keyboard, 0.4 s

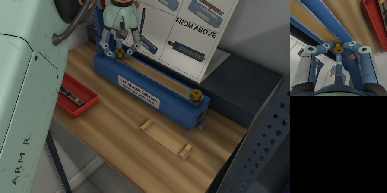R -56 417 615, -6 100 5, -92 -8 38, 32, tips 0 -24 147, 21 12 147, -21 12 146. Base. Camera 517, 3 70 72, 100 -4 0

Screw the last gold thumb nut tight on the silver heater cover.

> i3 q50 l2
